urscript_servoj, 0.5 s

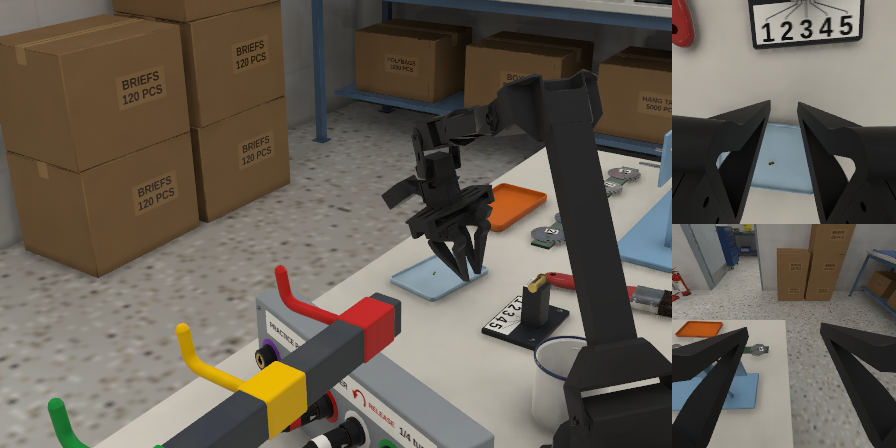R joints -57 -71 146 63 69 110, 267 -477 295, 95 7 -31, 10 -99 8, 66. L joints 32 34 78 11 82 28, 421 201 41, -30 -4 -95, 1 100 -5, 24. Camera -187 1095 610, 63 -65 -42, -73 -69 -3
servoj([-0.9990, -1.2387, 2.5500, 1.1062, 1.2037, 1.9169]) # right
rq_move(0) # right
servoj([0.5522, 0.5884, 1.3552, 0.1965, 1.4384, 0.4840]) # left
rq_move(160) # left

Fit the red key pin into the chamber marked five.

servoj([0.6102, 0.6035, 1.2704, 0.0209, 1.3000, 1.0332]) # left
